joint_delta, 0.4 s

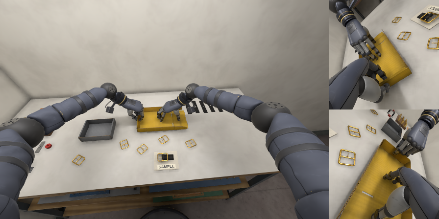R joints 76 19 -95 59 117 -53 -65, 597 -30 14, 2 0 -100, 0 100 0, 92, tips 13 -4 125, 22 99 127, 4 109 124, -13 102 122, -28 101 104. L joints 69 36 -80 69 108 -61 -64, 585 151 30, 0 0 -100, -9 100 0, 0, tips 16 -41 121, 19 -58 123, 6 -40 73, -10 -39 68, -22 -42 51. Torso joints 728. Base. Head 0 46. Camera 120 0 582, 70 0 -71, 0 -100 0

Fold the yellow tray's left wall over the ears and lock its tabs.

R478476495447500490474484t502514502i498494501m500492502r500500500l500499500 L479473502449503501463500t504481492i500514495m500500500r500500500l500500500 T498 B500500500
